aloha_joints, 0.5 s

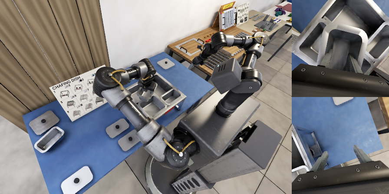R joints 145 66 -132 130 -78 5 -21, 436 -441 302, 30 -5 -95, -17 -98 0, 80. L joints 112 13 -103 111 -61 6 -51, 487 10 262, 14 -27 -95, -88 -47 0, 46. Torso joints 744. Base. Camera 42 466 987, 44 -44 -78, -64 -76 7
[1.950, 0.225, -1.800, 1.937, -1.057, 0.105, -0.898, 0.42, 2.523, 1.155, -2.298, 2.270, -1.364, 0.079, -0.374, 0.73, 0.744, 0.000, 0.000, 0.000]

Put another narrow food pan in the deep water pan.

[1.939, -0.056, -1.814, 1.603, -0.964, 0.303, -1.345, 0.56, 2.523, 1.152, -2.297, 2.272, -1.363, 0.080, -0.370, 0.73, 0.744, 0.000, 0.000, 0.000]
